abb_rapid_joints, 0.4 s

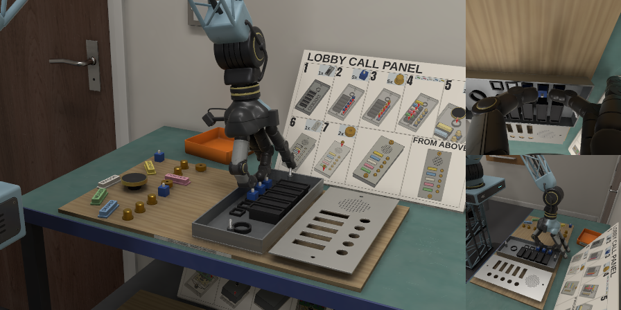R joints 24 41 8 103 -25 39 4, 683 -253 41, -5 -17 -98, 100 -3 -4, 18, tips 0 -21 158, 30 119 162, 0 20 161, -30 117 163. Torso joints 528. Camera -432 -747 557, 84 41 -35, 44 -90 1
MoveAbsJ [24.3,41.1,8.4,102.6,-25.3,39.0,3.6], vmax, fine, tool0;
g_MoveTo 18.1;
Set_thumb [0.0,-21.4,157.9];
Set_index [30.3,118.9,162.0];
Set_middle [0.0,20.0,160.5];
Set_ring [-30.3,117.5,163.2];
Set_torso [527.9];

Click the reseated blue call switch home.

MoveAbsJ [33.7,39.4,15.7,105.3,-21.8,33.0,-3.0], vmax, fine, tool0;
g_MoveTo 16.1;
Set_thumb [0.0,-21.0,158.1];
Set_index [30.3,123.5,158.5];
Set_middle [0.0,18.8,160.4];
Set_ring [-30.3,123.7,157.4];
